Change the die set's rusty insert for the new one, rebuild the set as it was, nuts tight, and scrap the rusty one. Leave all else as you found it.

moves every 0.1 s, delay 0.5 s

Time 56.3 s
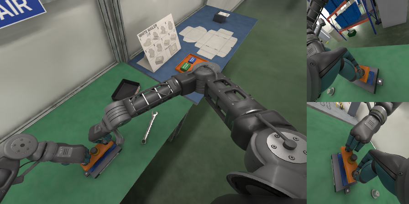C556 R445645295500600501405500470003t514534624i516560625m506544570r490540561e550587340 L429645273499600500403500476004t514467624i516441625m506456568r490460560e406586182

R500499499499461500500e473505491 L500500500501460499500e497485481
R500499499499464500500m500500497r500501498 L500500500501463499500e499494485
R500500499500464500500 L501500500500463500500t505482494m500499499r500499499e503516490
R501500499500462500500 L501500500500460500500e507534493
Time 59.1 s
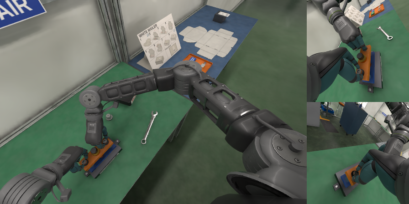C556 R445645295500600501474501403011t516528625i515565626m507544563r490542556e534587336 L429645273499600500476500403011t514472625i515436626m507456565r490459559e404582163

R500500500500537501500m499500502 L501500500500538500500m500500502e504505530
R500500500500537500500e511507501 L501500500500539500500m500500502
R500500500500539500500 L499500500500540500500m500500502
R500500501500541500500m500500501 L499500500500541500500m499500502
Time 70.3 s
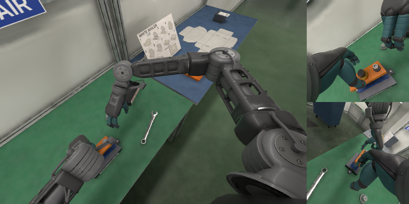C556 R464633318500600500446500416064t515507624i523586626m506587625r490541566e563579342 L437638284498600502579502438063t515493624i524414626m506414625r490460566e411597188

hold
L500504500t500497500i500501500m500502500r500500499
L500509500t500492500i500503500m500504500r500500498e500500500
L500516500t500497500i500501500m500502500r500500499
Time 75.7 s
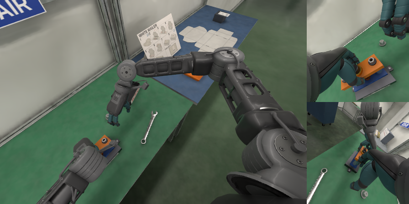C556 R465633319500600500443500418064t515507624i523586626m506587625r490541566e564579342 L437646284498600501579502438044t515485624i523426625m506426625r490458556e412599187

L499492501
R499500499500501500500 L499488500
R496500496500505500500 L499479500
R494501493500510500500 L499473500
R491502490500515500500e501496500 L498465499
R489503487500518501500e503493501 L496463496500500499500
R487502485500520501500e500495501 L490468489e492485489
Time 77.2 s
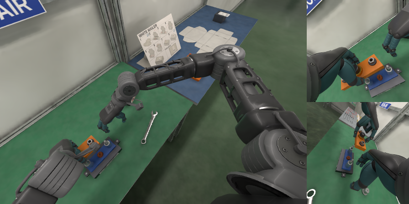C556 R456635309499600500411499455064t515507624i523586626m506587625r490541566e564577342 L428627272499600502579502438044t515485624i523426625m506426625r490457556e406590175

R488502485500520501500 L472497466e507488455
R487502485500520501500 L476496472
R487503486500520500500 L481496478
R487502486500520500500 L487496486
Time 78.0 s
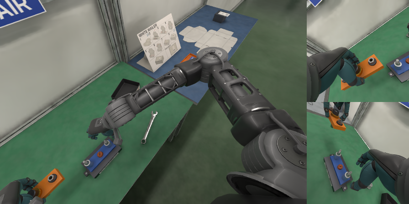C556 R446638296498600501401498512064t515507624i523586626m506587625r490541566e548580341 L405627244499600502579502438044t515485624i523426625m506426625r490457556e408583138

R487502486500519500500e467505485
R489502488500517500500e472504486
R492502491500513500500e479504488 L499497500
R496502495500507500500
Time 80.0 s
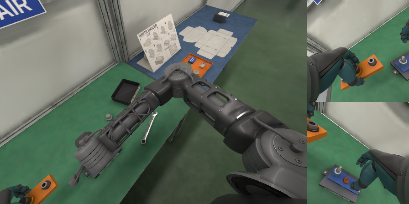C556 R436640285498600502422497563064t515507624i523586626m506587625r490541566e523587331 L403627242499600502579502438044t514485624i523426625m506426625r490457556e409583135

R499536500m501500500e499513495 L499496500501500500500
R499528501t500496500i500501500m500501500 L499496500t504467491
R499520500
R499515500
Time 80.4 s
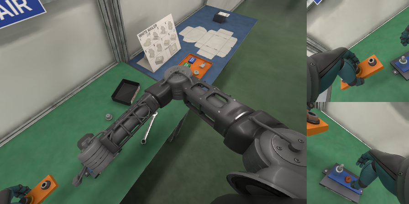C556 R436649285498600502422497563057t515512625i523584626m506584625r490541565e523591329 L403627242499600502579502438044t514485624i523426625m506426625r490457556e410583134

R500511500
R500506500
hold
hold
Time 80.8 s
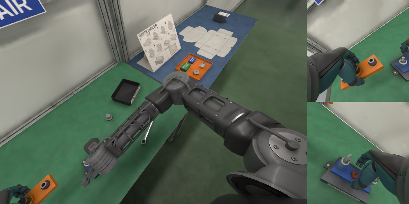C556 R436661285498600502422497563059t515510625i524584626m506584625r490541566e523596328 L403627242499600503579503438044t515485624i523426625m506426625r490457556e410583134

hold
hold
Rt500505500i500496500m500495500
hold
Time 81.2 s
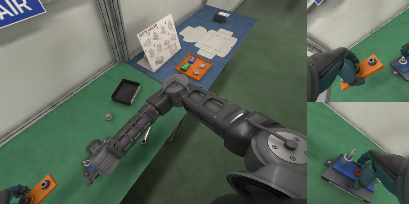C556 R436664285498600502422497563059t515510625i524584626m506584625r490541566e524598327 L403627242499600503579502438044t515485624i523426625m506426625r490457556e410583134

Rt500505500i500495500m500495500
Rt500504500i500495500m500495500
Rt500504500i500495500m500495500
Rt500499500i500495500m500495500
Rt500505499i500497499m500497499
Rt501519497i499492499m500492498r500500498
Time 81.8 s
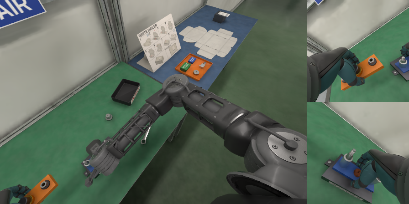C556 R436664285498600502422497563051t515514625i524580626m506579625r490541566e524598327 L403627242499600503579502438044t515485624i523426625m506426625r490457556e410583134

R499500500t502531493i499487498m500487496r500500497
Rt503534491i498485497m499485495
Rt503534490i498482496m499483494r500500497
Rm499483495r500500497
hold
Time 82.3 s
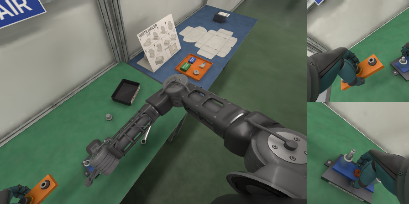C556 R436664285498600502422497563046t515515624i524576625m506576625r490541566e524598327 L403627242499600503579503438044t515485624i523426625m506426625r490457556e410583134

Rr500500497
hold
hold
R499496501r500501497
R499491501
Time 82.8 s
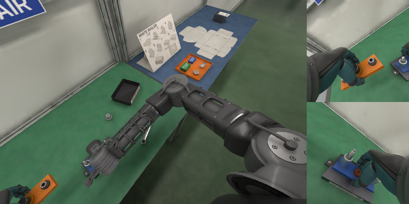C556 R436664285498600502422497563044t515517624i523575625m506576625r490541561e524598327 L403627242499600503579502438044t515485624i523426625m506426625r490457556e410583134

R498485501
R498480501r500501499
R499478501e498488503
R498477501
R498479501
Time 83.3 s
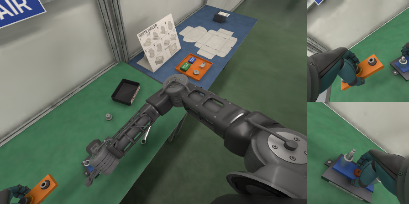C556 R436663285498600502422497563044t515517624i523576625m506576625r490541557e524597327 L403627242499600503579502438044t515485624i523426625m506426625r490457556e410583134

R499482501
R499486501
hold
hold
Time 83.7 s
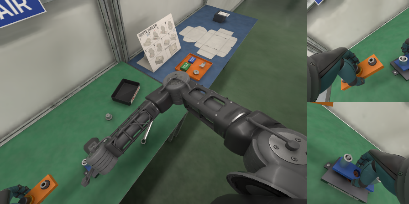C556 R436656285498600502422497563044t515517624i523576625m506576626r490542556e523594329 L403627242499600503579503438044t515485624i523426625m506426625r490457556e410583134

hold
Lt502466491m500517495
hold
hold
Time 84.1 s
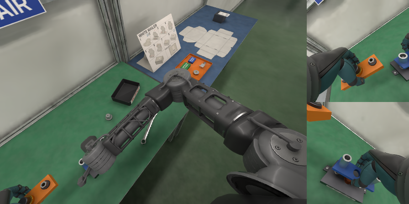C556 R436652285498600502422497563044t515517624i523576625m506576626r490542556e524592329 L403627242499600503579502438044t515485624i523426625m506426625r490457556e410583134

R499495501499501501500
R499491501498501502500
R499487501498500502500
R499484501
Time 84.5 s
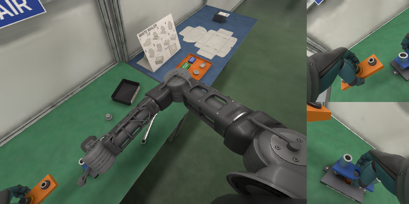C556 R436652285498600502422497563044t515517624i523576625m506576626r490542556e523592329 L403627242499600503579502438044t515485624i523426625m507426626r490457556e410583134

R499481501
R499479501e499489503
R500479500e499488503
R502480498
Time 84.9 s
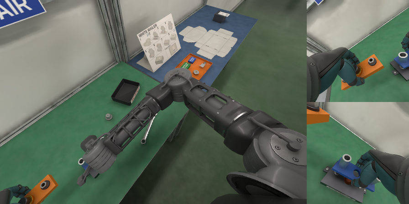C556 R436650285496600500423497563044t515517624i523576625m506576626r490542556e525592330 L403627242499600503579502438044t515485624i523426625m507426626r490457556e410583134

R510486491
R520492484
R531497475
R538499469e500504499
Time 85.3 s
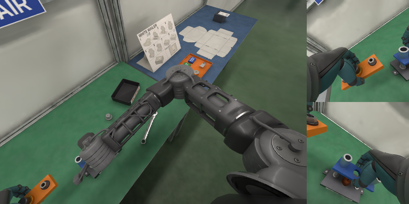C556 R436642285496600500423497563044t515517624i523576625m506576626r490542556e525588331 L403627242499600503579502438044t515485624i523426625m507426626r490457556e410582134

R538502468e498505498
R533506473e497508496
R522519483e499514495
R510534491t502534490m500483494r500501500e501517495
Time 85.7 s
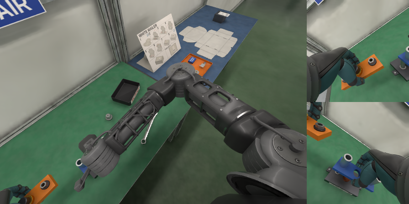C556 R444639278495600500423497563044t515517624i523576625m506576626r490542556e526588332 L403627242499600503579502438044t515485624i523426625m507426626r490457556e410583134

R503546497e503520494
R499550499e504521494
R499545501e504519494
R499535501e503514495
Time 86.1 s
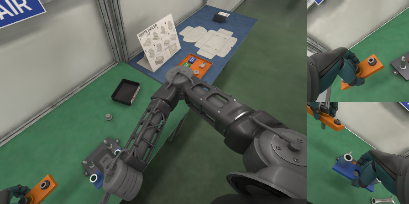C556 R458643267495600500423496563044t515517624i523576625m506576626r490542556e525592330 L403627242499600503579502438044t515485624i523426625m507426626r490457556e410583134

R499521501e501508496
R498510501e500504497
R498504501e500502498
R499502500e500501499
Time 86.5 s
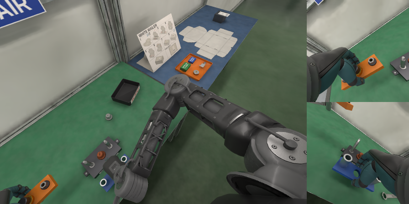C556 R459664266496600500423497563044t514517624i523575625m507576626r490543556e526601327 L403627242499600503579502438044t515485624i523426625m507426626r490457556e410582134

Re500501500
hold
hold
hold
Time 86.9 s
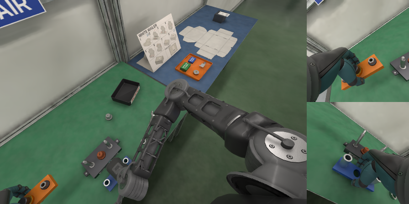C556 R459671266496600500423497563044t514517624i523575625m507576626r490543556e527604326 L403627242499600503579502438044t515485624i523426625m507426626r490457556e410583134

Lt503466491i499518496m499518494
hold
hold
R499500501t501518497i500491499m499491498
Rt501500500i500499500m500499500
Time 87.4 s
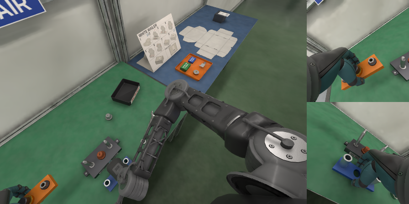C556 R459671266496600500423497563044t514517624i523575625m507576626r490543556e527604326 L403627242499600503579502438044t515485624i523426625m507426626r490457556e410582134

Rt500498500i500502500m500502500
R499498500t500496500i499504500m500504500
R499493500t500491499i500511499m500510499r500499502
R499487500t500491500i500509500r500498506 L499496500499500501500
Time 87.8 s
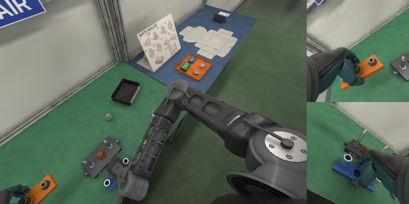C556 R459671266496600500423497563044t514516624i523576626m506576626r490543556e527604326 L403627242499600503579502438044t515485624i524426626m507426626r490457556e410582134

R499476501t500495500i500505500m500505500r500497507e498488504
R497468503t501500500m500501500r500498506e497484506 L500496501
R488468509t500502500i500499500r500499504e497483506
R479477516500500499500t500502500r500500503e498485505
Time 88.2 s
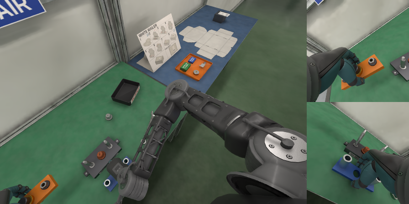C556 R459670266496600500423497563054t514511624i523581626m506581626r490543556e527604326 L403627242499600503579502438044t515485624i524426626m507426626r490457556e410582134

R469486524501500498500e497486504 Lt504466491
R462495530501500498500t500501500e496489502
R461498530e494491500
R465499526500500499500e494493499
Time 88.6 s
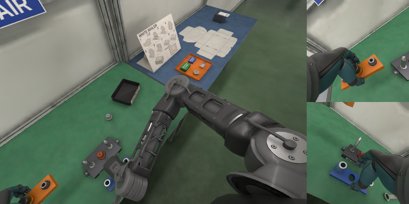C556 R457659268496600500423497563064t515507624i523586626m506586625r490540564e526598328 L403627242498600502579503438044t515485624i525426626m507426626r490457556e410583134

R475499519e495494499
R484499512e497497499
R493500506
R497501502500500500500
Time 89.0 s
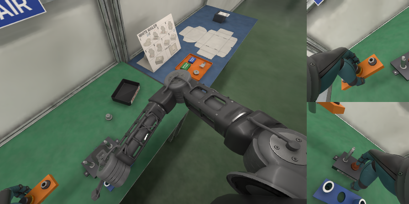C556 R443655279498600501423498563063t515508624i523586625m506586625r490540566e524593329 L403627242498600502579503438044t516485625i525426626m507426626r490457556e410583134

R499500500
hold
hold
hold
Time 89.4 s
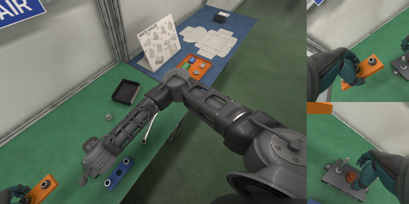C556 R436655285499600501423499563063t515508624i523585625m506586625r490540566e523592329 L403627242498600502579503438044t516485625i525426626m507426626r490457556e410583134

R500504500t500512500i500488500m500488500
R500509500
R500513499t500512500i500488500m500488500
R499514500t500504500i500498500m500498500
R499513500t501513498i500494499m500494498r500500498
R499510500t500501500i500497500m500498500r500500501
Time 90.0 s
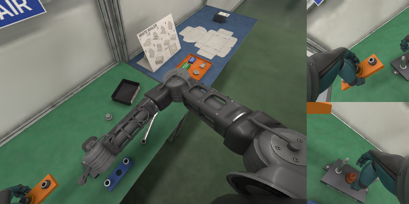C556 R436655285499600501423499563062t515508624i523585625m506585625r490540566e523592329 L403627242498600502579503438044t516485625i525426626m507426626r490457556e410583134

R499505500t501510498i500492499m500492499r500500499
Rt500496501i500501500m500501501r500500501
hold
Rt499495501
